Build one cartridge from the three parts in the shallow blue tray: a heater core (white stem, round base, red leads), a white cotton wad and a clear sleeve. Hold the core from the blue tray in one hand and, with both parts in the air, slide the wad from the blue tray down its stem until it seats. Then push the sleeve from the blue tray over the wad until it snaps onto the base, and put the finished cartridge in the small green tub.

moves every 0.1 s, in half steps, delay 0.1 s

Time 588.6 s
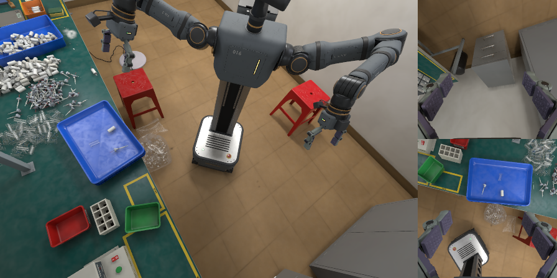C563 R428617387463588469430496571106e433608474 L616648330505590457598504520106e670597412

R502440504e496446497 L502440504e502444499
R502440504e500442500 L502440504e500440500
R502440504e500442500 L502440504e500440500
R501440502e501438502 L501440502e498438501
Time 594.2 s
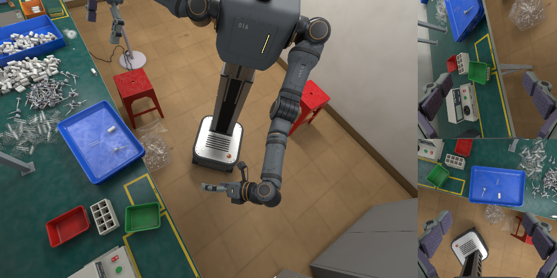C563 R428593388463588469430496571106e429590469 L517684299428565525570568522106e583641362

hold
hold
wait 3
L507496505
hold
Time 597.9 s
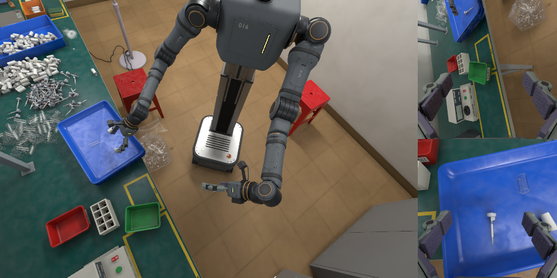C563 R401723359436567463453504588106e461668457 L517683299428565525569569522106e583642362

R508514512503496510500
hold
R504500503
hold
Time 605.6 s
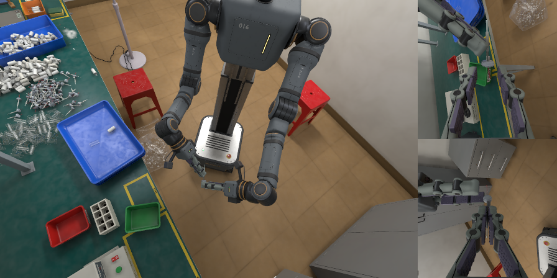C563 R506684312558565450441575529002e491672417 L513687300428565525569569521034e581642363

L486510509
hold
hold
L502498504498500501475
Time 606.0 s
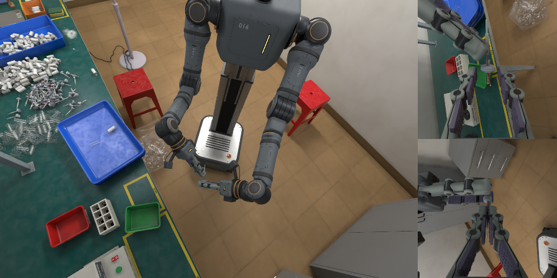C563 R506684312558564450441575529002e491672417 L511689301428565525569569521034e580642363

hold
hold
hold
hold
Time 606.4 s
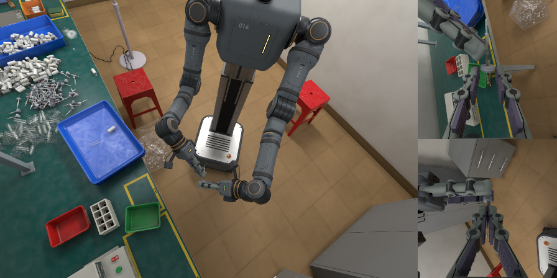C563 R506684312558564450441575529002e491672417 L511689301428565524569569520022e580642364

hold
hold
hold
hold
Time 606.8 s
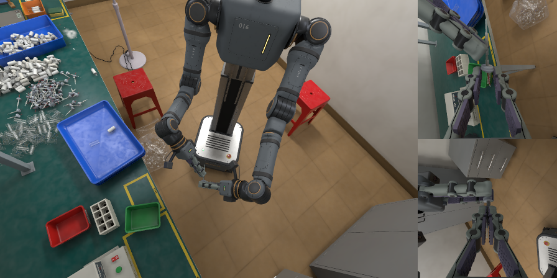C563 R506684312558564450441575529002e491672417 L511689301428565524569569520018e580642364

R502498504500500500520
hold
hold
hold
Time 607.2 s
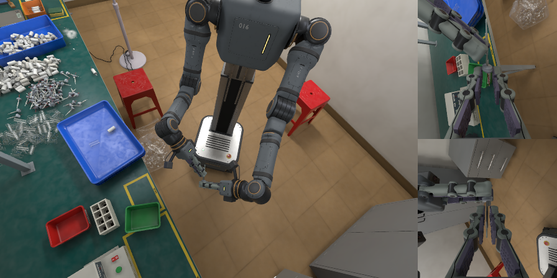C563 R506684312558564450441575529019e491672417 L511689301428565524569569520015e580642364

hold
L503496505500500500494
R499496503
R489486510
R475474517
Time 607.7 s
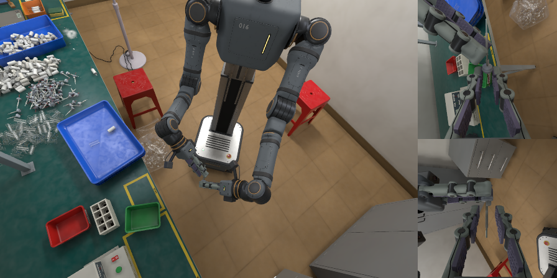C563 R506684312558564450441575529026e491672417 L511689301428565524569569520014e580642364

R457466527503504501500
R444468536506510504516
R432484543511518508500
R424504550517528512500
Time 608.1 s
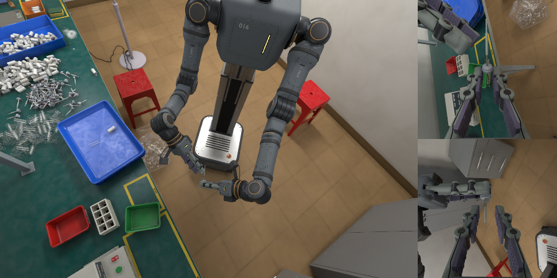C563 R500680316556566450441574532026e484672420 L511689301428565525569569520014e580642364

R419520554518536516500
R414530557522540518500
R411534560521540521500
R408536562520540524500
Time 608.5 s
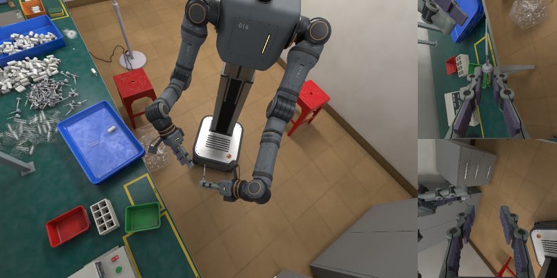C563 R487683324541575448443566549042e477673428 L511689301428565525569569520014e580642364

R404538564519540526500 L502498504
R400538565518538529500
R398540569517538532500
R392540571516536534500
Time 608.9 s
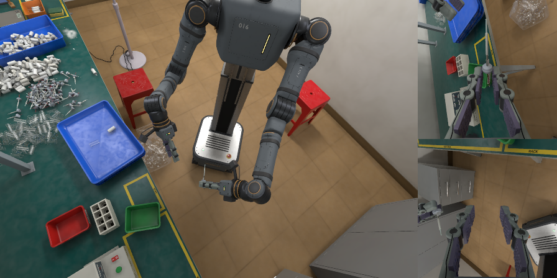C563 R472689333520584449447553567042e470673438 L511689301428565525569569520014e580642364

R388542576515534537500
R382544578514530540500
R381544581513526540500
R380546582511520541500
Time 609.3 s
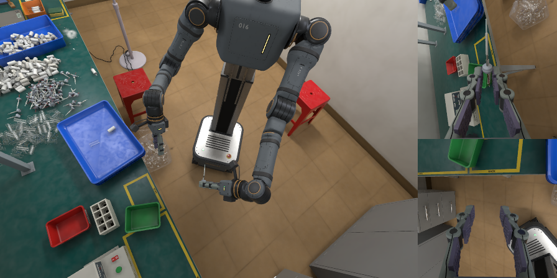C563 R455696344495589455452537579042e462669449 L511689301428565525569569520014e580642364

R380544582508516540500
R380544582506510541500
R380542582506506539500
R380542582505500538500
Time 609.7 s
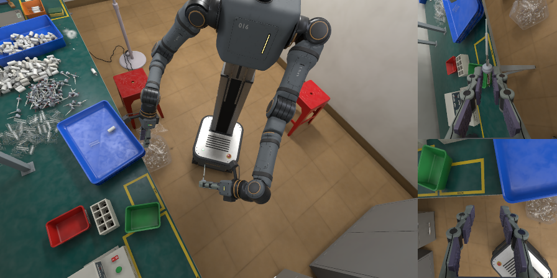C563 R436703356473588460452524585042e451660462 L511689301428565525569569520014e580642364

R380536582504496536500
R380530582502490532500
R381530581501486530500
R383534580501482526500
